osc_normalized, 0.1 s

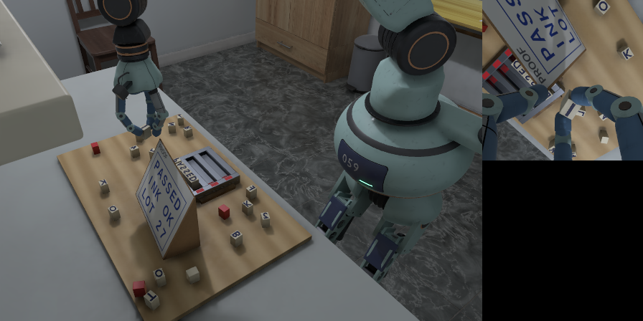R 491 -242 973, 3 12 -99, 32 -94 -10, 25, tips 0 -25 146, 16 9 147, -15 10 147. Base. Camera 723 435 1429, -45 -64 -62, -82 58 0

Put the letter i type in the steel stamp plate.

[-0.159, -0.003, -0.028, 0.007, -0.006, -0.142, 0.85, 0.000, 0.000, 0.000, 0.000, 0.000, 0.000, 0.000, 0.000, 0.000, 0.000, 0.000, 0.000]
